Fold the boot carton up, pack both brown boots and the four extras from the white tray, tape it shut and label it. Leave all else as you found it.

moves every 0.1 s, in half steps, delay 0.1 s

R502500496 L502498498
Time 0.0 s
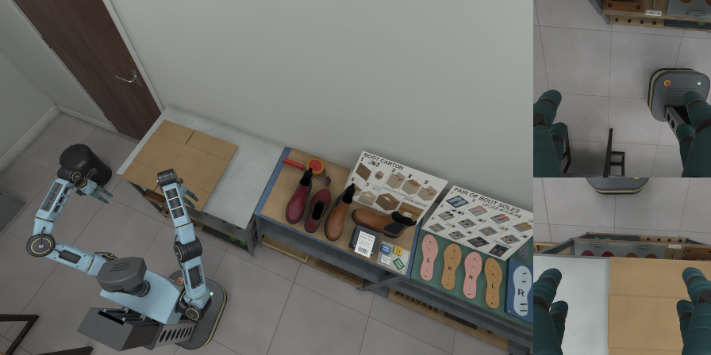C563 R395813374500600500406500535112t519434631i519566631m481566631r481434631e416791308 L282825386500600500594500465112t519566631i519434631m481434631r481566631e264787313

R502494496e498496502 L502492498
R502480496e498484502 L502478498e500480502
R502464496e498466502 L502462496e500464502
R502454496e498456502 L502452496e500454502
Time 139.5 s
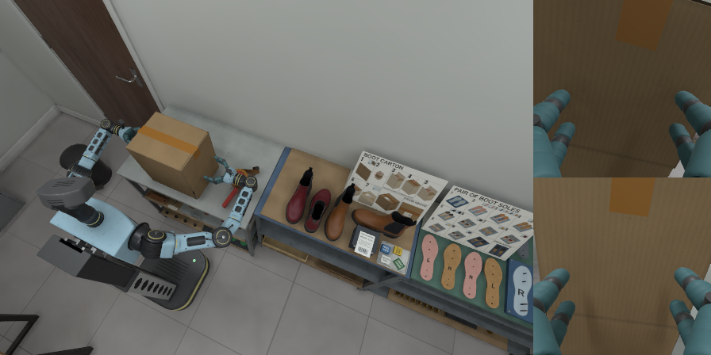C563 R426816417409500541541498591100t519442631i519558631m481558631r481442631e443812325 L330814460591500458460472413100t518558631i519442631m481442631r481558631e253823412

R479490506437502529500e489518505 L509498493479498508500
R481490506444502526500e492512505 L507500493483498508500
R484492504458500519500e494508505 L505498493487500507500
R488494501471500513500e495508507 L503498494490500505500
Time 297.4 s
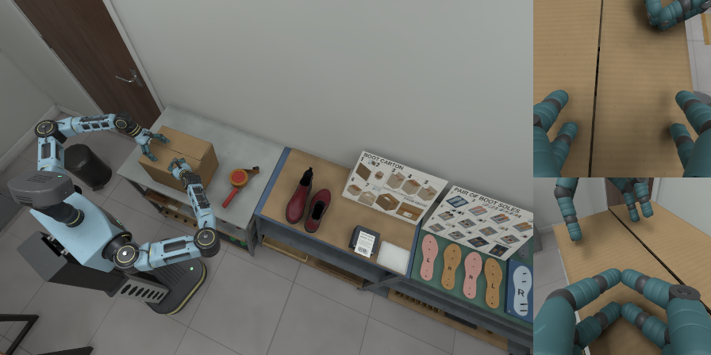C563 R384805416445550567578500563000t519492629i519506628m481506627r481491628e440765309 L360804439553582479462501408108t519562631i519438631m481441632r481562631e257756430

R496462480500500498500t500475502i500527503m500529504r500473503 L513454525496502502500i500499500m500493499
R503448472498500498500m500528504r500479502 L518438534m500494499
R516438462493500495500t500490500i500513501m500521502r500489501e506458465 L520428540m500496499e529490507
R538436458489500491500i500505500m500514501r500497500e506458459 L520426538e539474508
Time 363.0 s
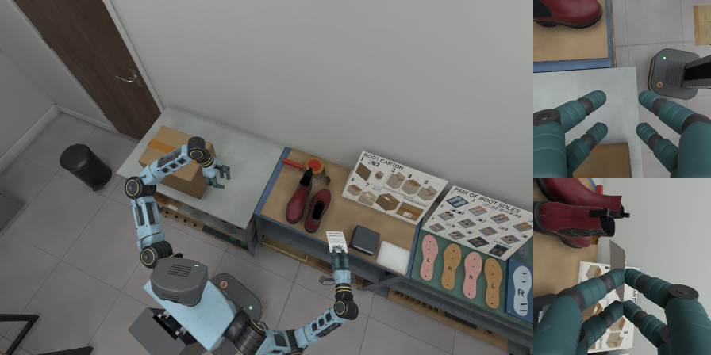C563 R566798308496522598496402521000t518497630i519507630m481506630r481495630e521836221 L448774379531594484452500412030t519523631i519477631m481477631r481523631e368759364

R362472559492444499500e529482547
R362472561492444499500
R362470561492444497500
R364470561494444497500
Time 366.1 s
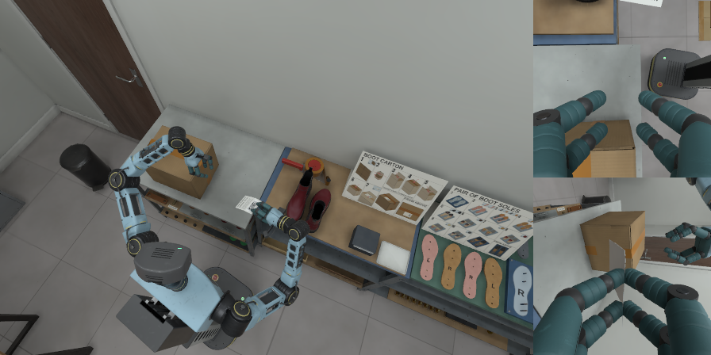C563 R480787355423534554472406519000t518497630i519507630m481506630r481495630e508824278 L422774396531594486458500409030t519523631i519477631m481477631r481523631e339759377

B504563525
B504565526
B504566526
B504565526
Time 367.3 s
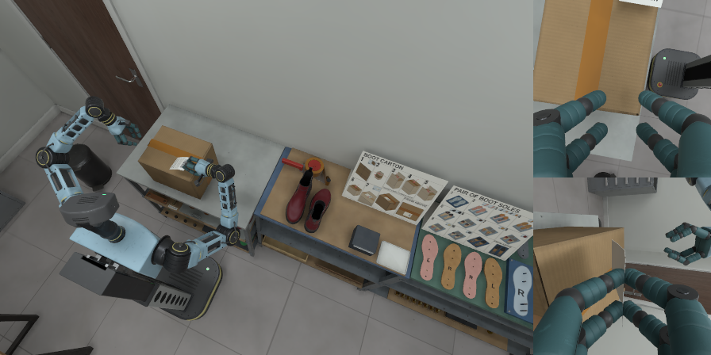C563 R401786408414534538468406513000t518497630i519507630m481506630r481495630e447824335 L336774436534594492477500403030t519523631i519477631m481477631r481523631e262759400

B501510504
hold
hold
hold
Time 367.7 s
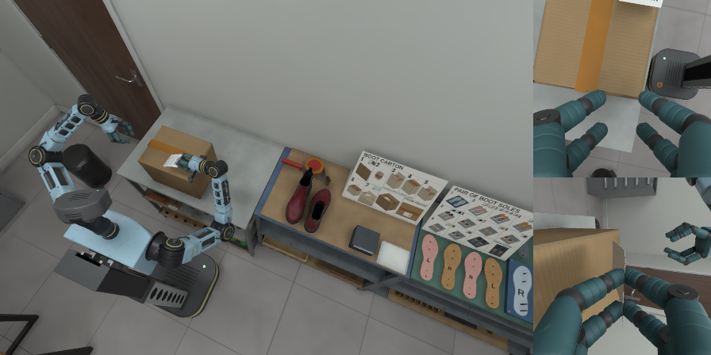C563 R397786410414534537468406513000t518497630i519507630m481506630r481495630e444824337 L332774437534594493478500403030t519523631i519477631m481477631r481523631e259759401

hold
hold
R492500501500500498500 L500502498500496502500
R488504503500500496500 L508508495501492506500
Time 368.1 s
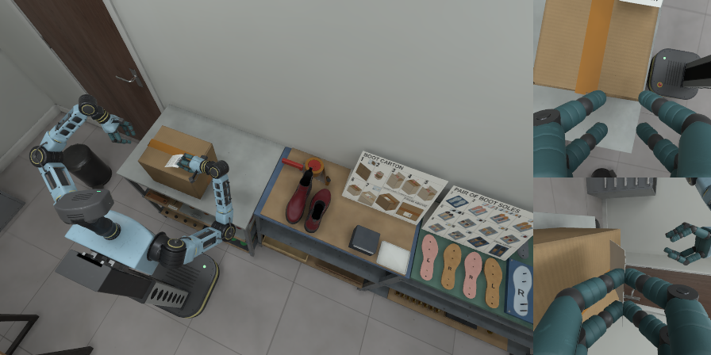C563 R397786410414534537468406513000t518497630i519507630m481506630r481495630e444823337 L332774437534594493478500402030t519523631i519477631m481477631r481523631e259759401

R479508508497500494500 L517514492501486512500
R469512515497500490500 L523522491500480518500
R458514521495502489500 L529528491500474522500
R450516524494502485500 L531534491501468526500
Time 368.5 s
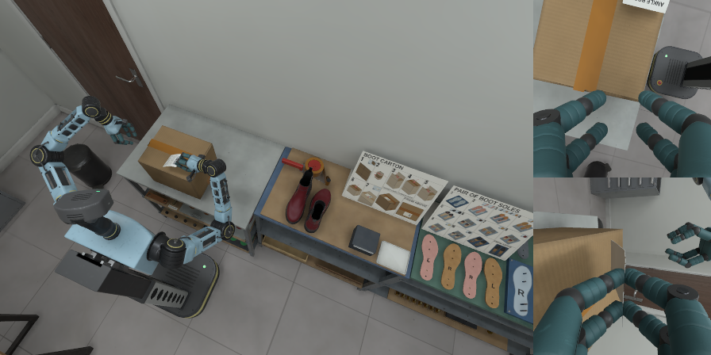C563 R393788412415538536464408514000t518497630i519507630m481506630r481495630e443822340 L335777436527596495487499401030t519523631i519477631m481477631r481523631e262757402

R444518526494502485500 L533538488501466528500
R444520526494502485500 L533538488501466528500
R450522524494502485500 L531536491501468526500
R458524519494502485500 L529530491500472522500
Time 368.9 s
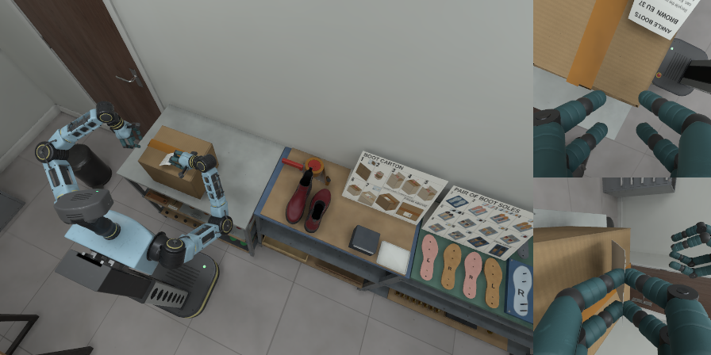C563 R384792417419547535456412518000t518497630i519507630m481506630r481495630e440819345 L340784435511599499507499400030t519523631i519477631m481477631r481523631e270755405

R471532513495500487500 L523524491500478518500
R483536506495500487500 L517516492499484512500
R496540500495500489500 L513514493
R502538496495500489500 L515514492500496502500
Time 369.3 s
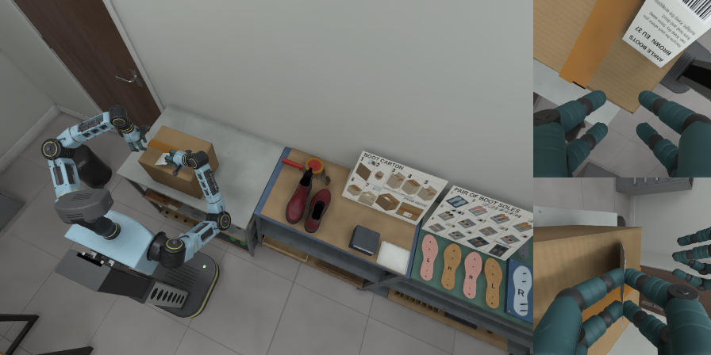C563 R379798420424555534449417521000t518497630i519507630m481506630r481495630e439819347 L344788435501600500520500402030t519523631i519477631m481477631r481523631e275754406

R506532495495502489500 L521520488
R506526495497500488500i500471480m500473482r500524485 L531526485e519498504
R504518496497500490500 L538534482
R502512498497500490500 L542540479
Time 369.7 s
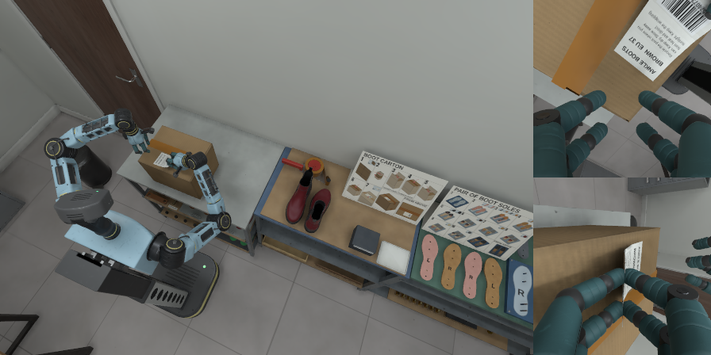C563 R380804419428561532444421524000t518497630i519507630m481506630r481495630e440819346 L348792433500600500521500402030t519523631i519477631m481477631r481523631e278754407

R500510498497500490500 L544544477
R500508498497500492500 L542544479
R500506498497500494500 L534544482
R500504498497500494500 L527544487
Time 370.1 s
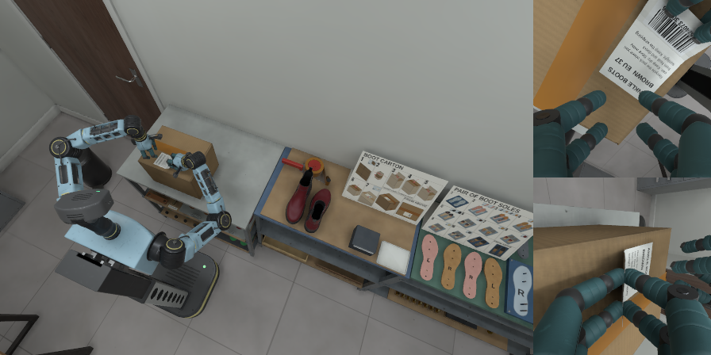C563 R380806419431565531440424525000t519497630i519507630m481506630r481495630e440818347 L355800430500600500521500402030t519523631i519477631m481477631r481523631e283755409

L519544490
L511540493
L506532495
Rt500514492i500477486m500479487r500518489 L504524498
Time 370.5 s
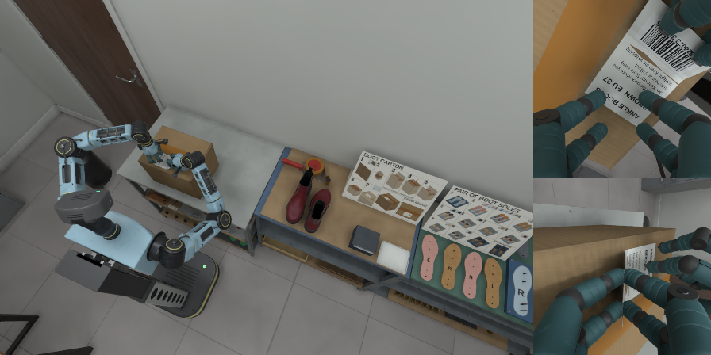C563 R380806419432567530438426526000t519497631i519507630m481506630r481495630e440817347 L358807428500600500521500402030t519523631i519477631m481477631r481523631e284758410

R502500498500500502500t500505498i500492496m500492497r500507497 L502516498
R502498498500500504500t500499500i500501500m500501500r500499500
R500496498503500506500t500497500i500503500m500503500r500497500
R500494500503500508500t500495500i500505500m500505500r500495500 Lt500501500
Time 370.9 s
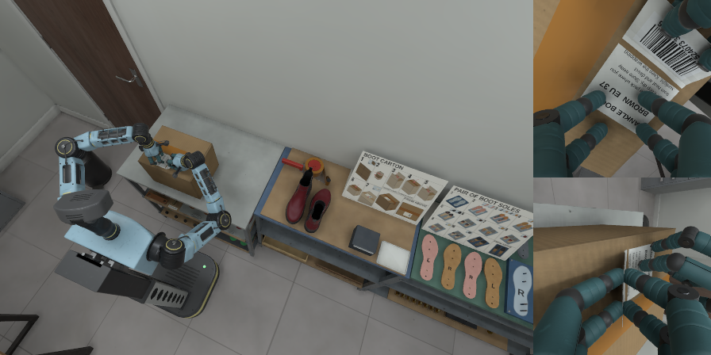C563 R380806419431566531439425526000t519495631i519509630m481507631r481494630e440818347 L359808428501600500521500402030t518522631i519477631m481477631r481522631e284758410

R498492500505500511500t500480499i500518500m500518500r500481500
R500492500505500513500t500467498i500525500m500525500r500468499
R500492500505500513500t500468497i500519501m500520501r500466499 Lr500501501
R502490500505500513500t500475496m500512500r500473497 Lr500502501
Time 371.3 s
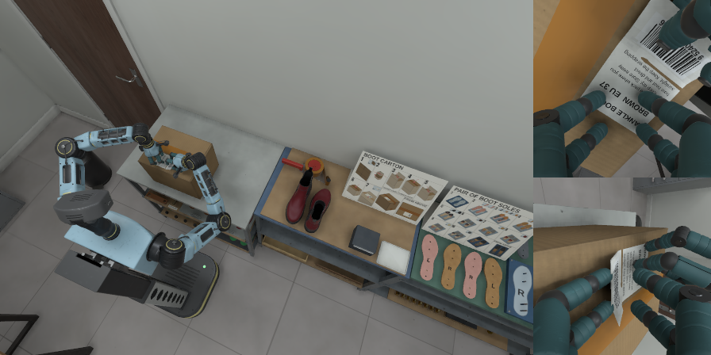C563 R379805419427560533444420523036t519475630i519526631m481525631r481474630e439820346 L359808428501600500521500402030t518523631i519477631m481477631r481523631e284758410

R508496497503500512500t500479498r500478498 Li500500501
R510498497503500514500r500480499 Lt500501501m500499501
R510500497505500511500t500485500
R508498497505500511500t500499502i500493499m500493499r500501502
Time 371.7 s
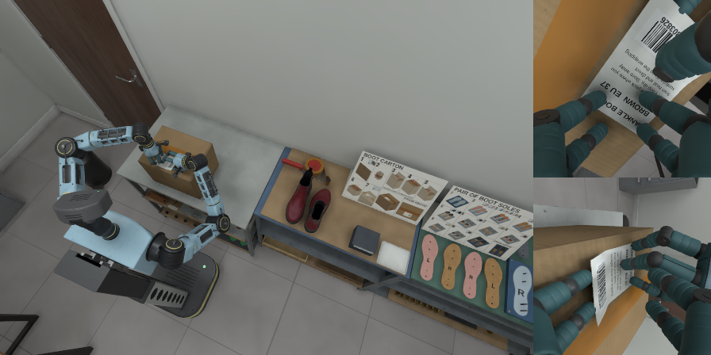C563 R378802420422553535451415521053t519463628i519532631m481533631r481464629e439822344 L358808428501600500521500402030t519523631i519477631m481478631r481523631e284758410

R506498497505500511500t500510502i500484497m500484497r500515500
R504498500503500514500t500518499i500475493m500475493r500527496
R500494500505500513500t500517498i500479493r500526495 Lm500499500r500502501
R500492500505500511500t500495502i500514502m500514503r500493502
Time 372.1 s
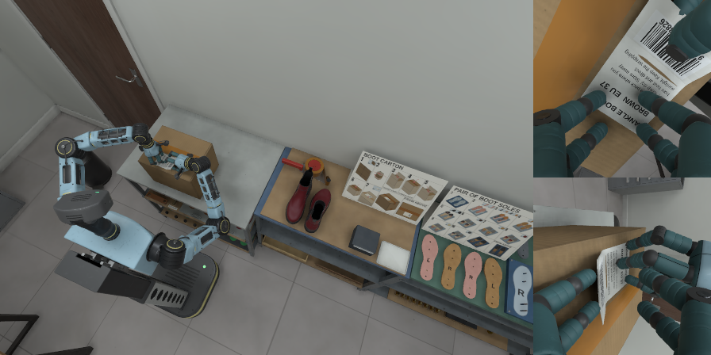C563 R378802420419546536458411518024t519475629i519515628m481515627r481477629e438825342 L359808428501600500521500402030t518523631i519477631m481477631r481523631e284758410

Rt500489503m500521505r500486502
R504494498503500506500r500483502
Rr500486501
Rr500489500
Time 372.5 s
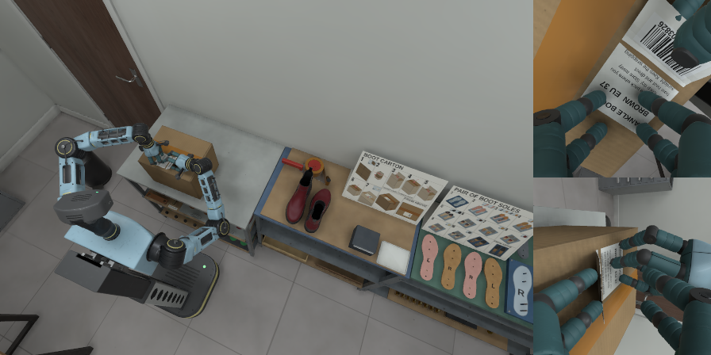C563 R379801419417541537462409516047t519468631i519531631m481531631r481468631e437826341 L359808428501600500521500402030t518522631i519477631m481477631r481522631e284758410

hold
Lr500503502
Rr500497501 Lt501502500
R498500500r500499501
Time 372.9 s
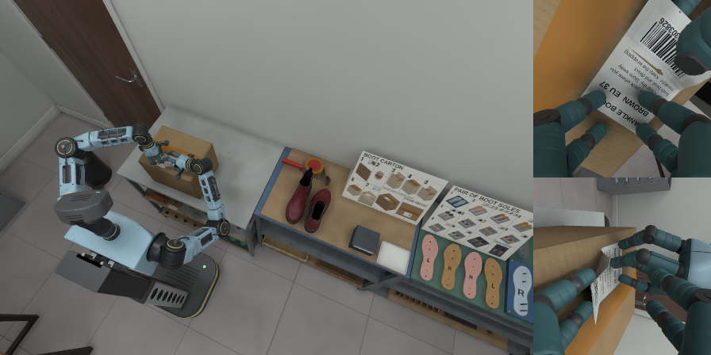C563 R379801419417541537462409516050t519467631i519533631m481533631r481461631e437826341 L359808428501600500521500402030t518522631i519477631m481477631r481522631e284758410

R500498500r500501501
R502496498r500502501 Lr500504501
R508490497r500505500 Lt500501500
R515486494r500505500
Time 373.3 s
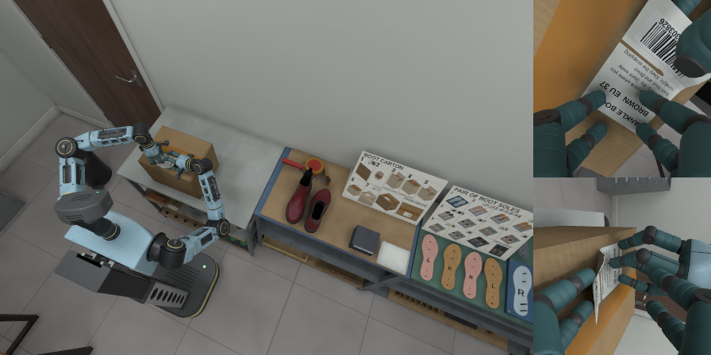C563 R379800419417541537462409516050t519467631i519533631m481533631r481462632e438826341 L359808428500600500521500402031t519524631i519477631m481477631r481523631e284758410

R521482492 Lt499500500
R527480489 Li500499500
R531476487500500498500
R537472486498500496500
